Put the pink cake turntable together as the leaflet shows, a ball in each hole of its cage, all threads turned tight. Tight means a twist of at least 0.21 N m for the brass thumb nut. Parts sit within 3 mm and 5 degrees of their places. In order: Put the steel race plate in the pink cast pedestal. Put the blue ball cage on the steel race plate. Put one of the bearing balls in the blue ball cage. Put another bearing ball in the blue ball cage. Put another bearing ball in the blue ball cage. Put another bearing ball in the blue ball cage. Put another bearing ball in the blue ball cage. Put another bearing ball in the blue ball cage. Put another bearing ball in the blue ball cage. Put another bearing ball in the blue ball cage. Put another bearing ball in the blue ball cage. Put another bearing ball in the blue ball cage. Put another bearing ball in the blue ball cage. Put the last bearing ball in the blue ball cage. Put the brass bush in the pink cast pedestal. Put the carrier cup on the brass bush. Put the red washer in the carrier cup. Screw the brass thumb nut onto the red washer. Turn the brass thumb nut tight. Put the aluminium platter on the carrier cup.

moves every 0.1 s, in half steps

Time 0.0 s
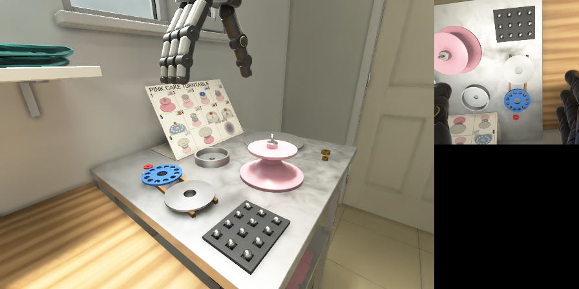C521 R499502357500600500423500436152t500408676i530590678m500590678r470590678e584370308

hold
B505500500
B518500500
B532500500
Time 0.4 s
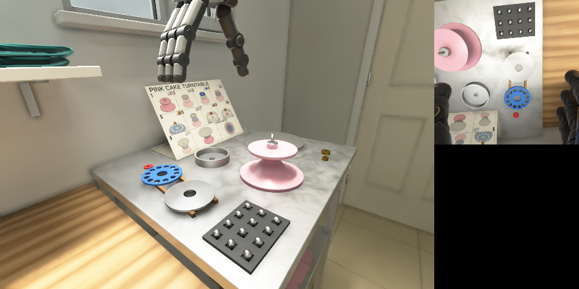C521 R496501360500600500423500436152t500408676i530590678m500590678r470590678e582370311

B537500500
B532500500
B518500500
hold
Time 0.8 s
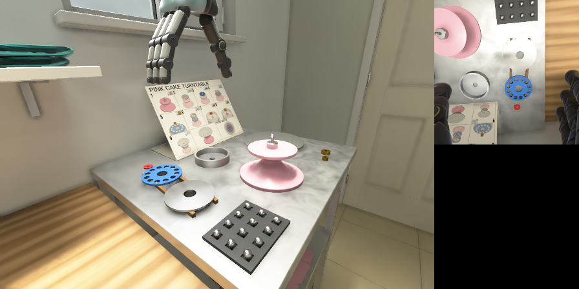C521 R488502370500600500423500436152t500408676i530590678m500590678r470590678e574371321

hold
hold
hold
R500480500t500502500i500498500m500498500r500498500
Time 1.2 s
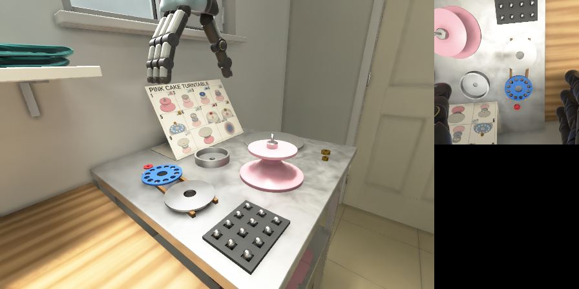C521 R488502370500600500423500436152t500408676i530590678m500590678r470590678e574370321

R498468496t500505500i500495500m500495500r500495500
R494514491
R488576489t500504500i500496500m500496500r500496500
R484606488t500501500i500501500m500501500r500501500
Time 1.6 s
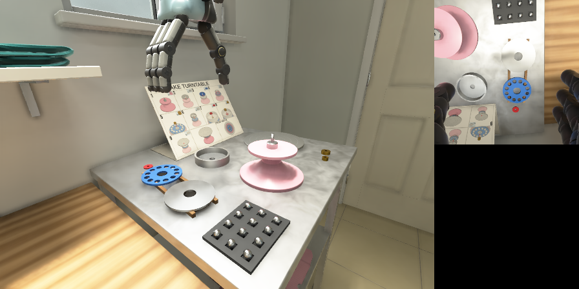C521 R487506368500600500423500436148t500413676i530585678m500585678r470585678e571372321

R484606485t500506502i500497501m500497501r500497501
R488604483t500500499i500499500m500499500r500499500
R486608485t500501500i500499500m500499500r500499500
R485608486500502503500t500508502i500496501m500496501r500496501
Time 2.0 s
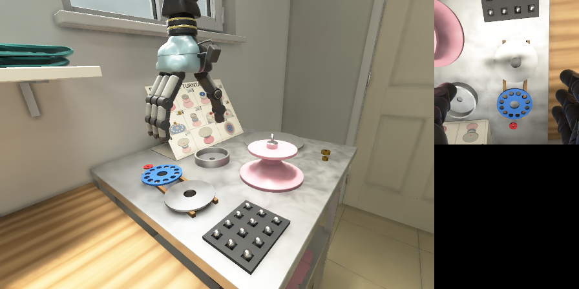C521 R483532364501600500423500437145t500415677i530583679m500583679r470583679e560382327

R486606485t500500499i500500499m500500499r500500499
R488604486t500502500i500499500m500499500r500499500
R488600489t500507502i500497501m500497501r500497501
R490586490t500498499i500501499m500501499r500501499
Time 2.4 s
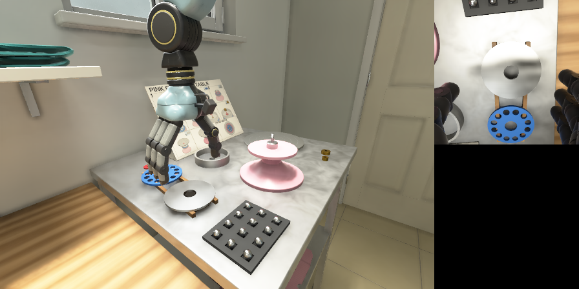C521 R481552362500600499422500437139t500419677i530581679m500581679r470581679e549395331

R491568488i500501499m500501499r500501499
R493548492502500501500
R495532496t500497499
R498516499
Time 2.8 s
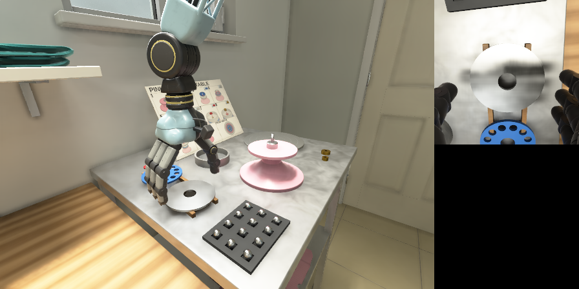C521 R479565360500600500422500437143t500416676i530582678m500582678r470582678e544402333

hold
hold
hold
R501516498
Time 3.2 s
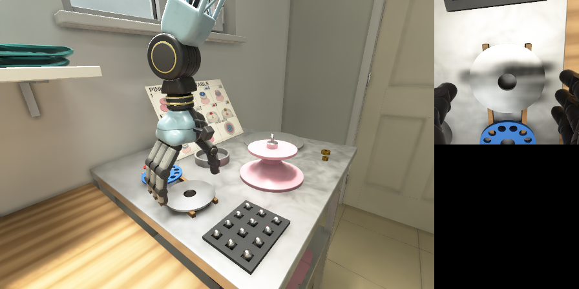C521 R479565360500600500422500437143t500416676i530582678m500582678r470582678e543402333

R501530498
R501536498
R501532498
R503524500e487514498
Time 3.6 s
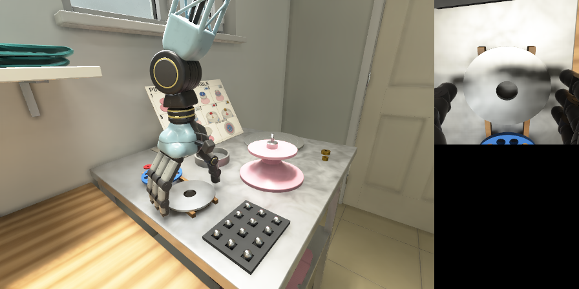C521 R480572360500600500422500437143t500416676i530582678m500582678r470582678e541407334

R503516500
R501508498
hold
hold
Rt500502500i500498500m500498500r500498500
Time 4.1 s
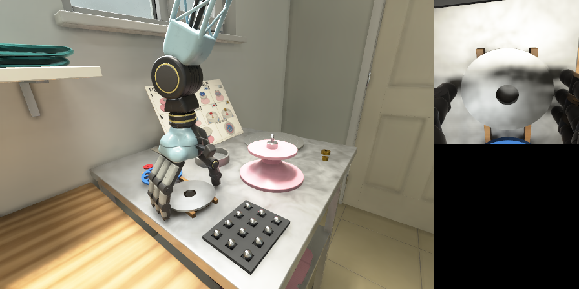C521 R480574360500600500422500437143t500416676i530582678m500582678r470582678e539408333

Rt500505500i500495500m500495500r500495500
Ri500495500m500495500r500495500
Ri500495500m500495500r500495500
Rt500502500i500495500m500495500r500495500
Rt500502500i500495500m500495500r500495500
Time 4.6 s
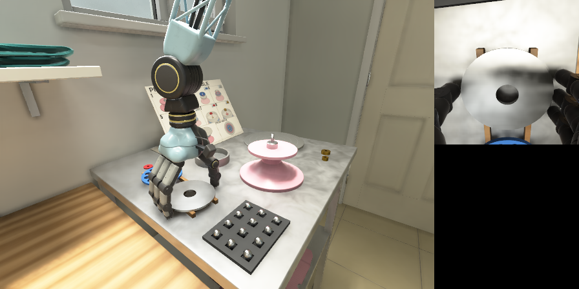C521 R480574360500600500422500437132t500421676i530575678m500576678r470575678e539408333

Rt500503500i500495500m500501500r500495500
Rt500503499i500495500m500501500r500495500
Rt500503499i500495500r500495500
Rt500504500i500495500r500495500
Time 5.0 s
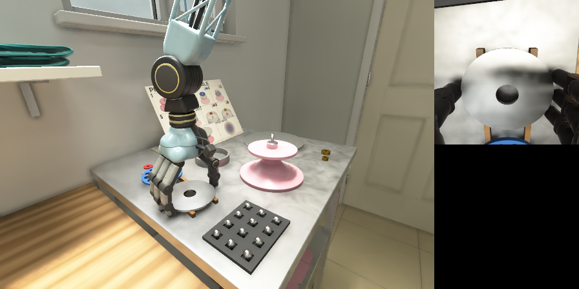C521 R480574360500600500422500437129t500424676i530568678m500576678r470569678e539408333

Rt500499500i500495500r500500501
Rt500500501i500499500m500499500r500499500
Rt500509502i500496501m500495501r500495501
Rt500519502i500491501m500490502r500490501
Rt500525501i500487501m500487502r500486501
Rm500487502
Rt500524501i500486501m500486502r500485501
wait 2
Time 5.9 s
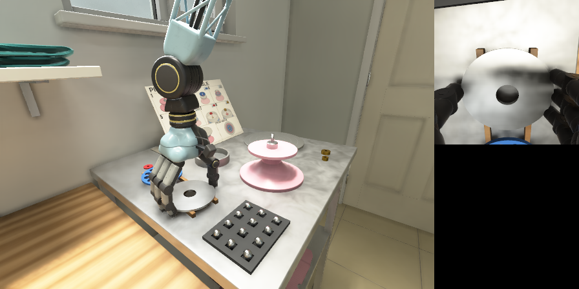C521 R480574360500600500422500437124t500427676i530566678m500575678r470568678e539408334

R500484500
R502466504
R515448516
R532434531
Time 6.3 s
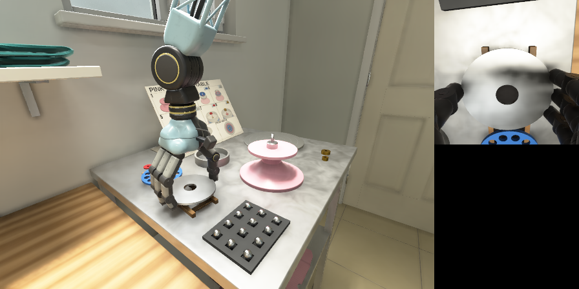C521 R481568361500600500422500437124t500426676i530566678m500574678r470568678e542404333

R544424548
R553422557
R557424560
R564426558
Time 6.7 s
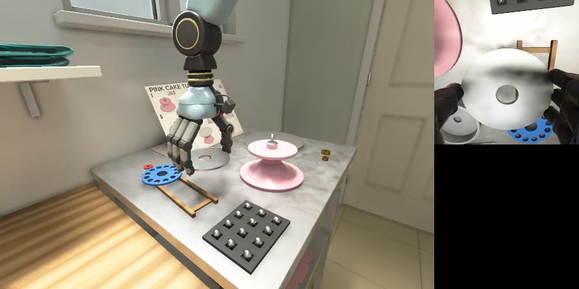C521 R492552372500600500422500437124t500426676i530566678m500574678r470568678e556392337

R573432557
R582440551
R590454543
R599466531
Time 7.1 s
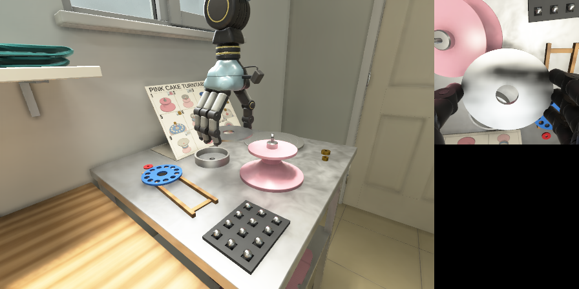C521 R510540383499600500422500437124t500426676i530566678m500574678r470568678e572382339

R604480521
R605492513
R591504508
R571508505
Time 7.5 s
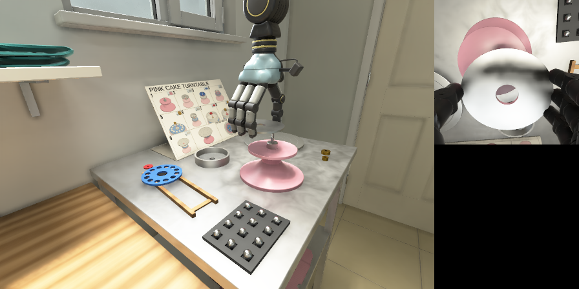C521 R532538387499600500422499437124t500426676i530566678m500574678r470568678e584376340

R545514503
R524516501
R510510500
hold
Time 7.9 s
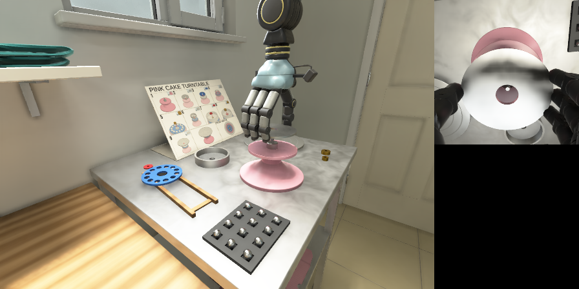C521 R538541387500600500422500437124t500426676i530566678m500574678r470568678e586376342

hold
hold
R498512499
R501526496e481516506
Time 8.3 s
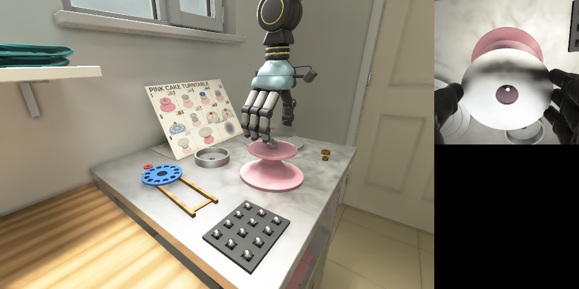C521 R538542387500600500422500437124t500426676i530566678m500574678r470568678e586377343

R502532497
R502530497
R502526497
R501524498
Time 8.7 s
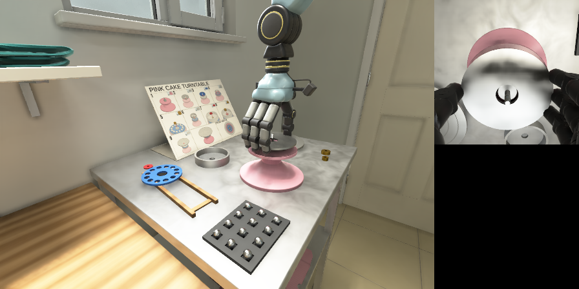C521 R539550386500600500422500437124t500426676i530566678m500574678r470568678e582381345

R500516500
R500510500
R500504500
hold
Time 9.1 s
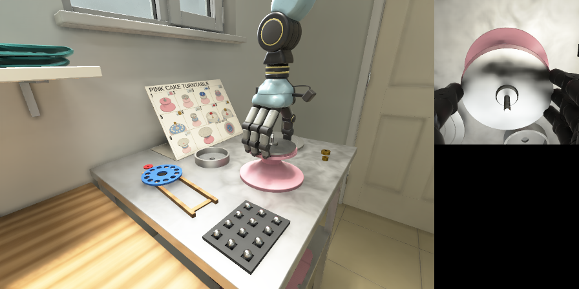C521 R539552386500600499422499437124t500426676i530566678m500574678r470568678e581383347

hold
R500498500500500500500
hold
R500498500
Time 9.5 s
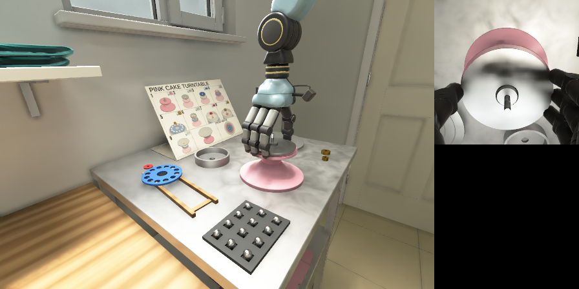C521 R539552386499600499422499437124t500426676i530566678m500574678r470568678e582383347

hold
R500498500500500500500
hold
hold
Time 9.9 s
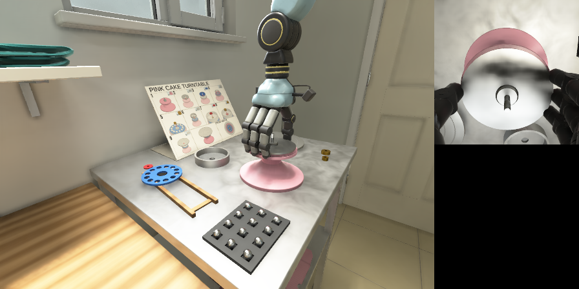C521 R539552386499600499422499437124t500426676i530566678m500574678r470568678e582383347

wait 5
R500500500t500519502i500490501m500490502r500488501
R500504500503502500500t500507501i500496500m500496500r500496500
R500504500t500499500i500501500m500501500r500501500
R500500500
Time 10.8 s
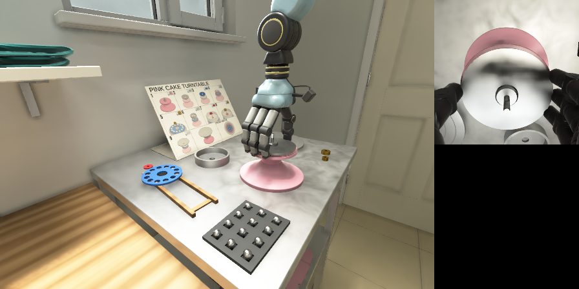C521 R538552386500600500422499438126t500425676i530566678m500575678r470569678e581383347

R500484500i500501500m500501500r500501500
R493466500t500499500i500501500m500501500r500501500
R461464498500498500500t500497500i500505500m500503500r500504500
R424474501t500495500i500510500m500507500r500508500
